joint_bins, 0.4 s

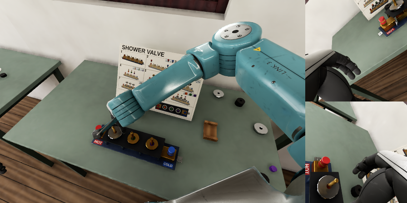R joints 90 16 -110 112 40 -74 100, 427 1 156, 1 1 -100, 98 18 1, 70, tips 15 4 125, 24 89 125, 6 90 125. L joints 54 99 -82 125 72 -25 7, 341 390 154, 0 0 -100, -90 44 0, 56, tips 15 -11 124, 24 -82 126, 6 -83 125. Torso joints 409. Base. Head -19 50. Camera 110 -24 621, 61 -21 -77, -32 -95 0

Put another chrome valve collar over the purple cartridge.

127 173 123 175 121 90 170 188 128 128 128 128 128 128 128 128 128 128 128 128 127 128 129 128 148 128 128 128 128 128 128 128 128 128 129 128 128 128 128 128
